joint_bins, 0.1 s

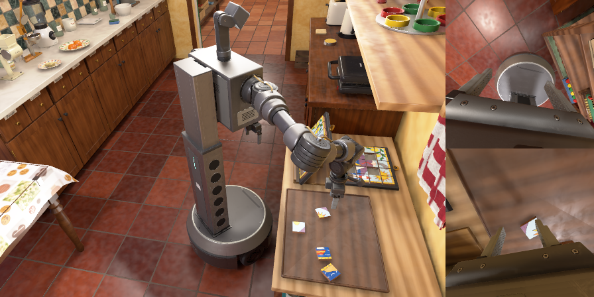R joints 86 111 -112 118 -67 -10 -41, 171 -604 794, -1 0 -100, -70 -71 0, 63. L joints -10 5 -31 115 -2 -105 33, 294 116 643, 0 0 -100, 0 -100 0, 110. Torso joints 695. Base. Camera -652 -1136 1826, 39 68 -63, 83 -55 -7

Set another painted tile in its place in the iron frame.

128 143 124 132 133 125 114 146 128 128 128 128 128 128 128 255 129 128 128 128
